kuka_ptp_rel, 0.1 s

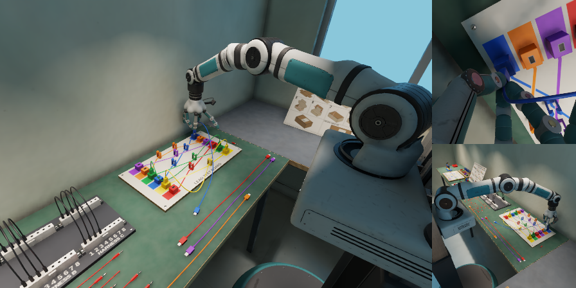R joints 22 76 42 0 62 -117, 738 -270 838, 0 0 -100, -9 100 0, 1, tips 0 -10 147, 110 -35 130, 4 7 147, -5 6 147, -74 -24 147. Torso joints 735. Base. Camera 162 532 1367, 41 -74 -54, -85 -52 7

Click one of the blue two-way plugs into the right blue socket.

GRIP(0.0)
SET_middle({middle_x 0.9, middle_y -0.1, middle_z 0.8})
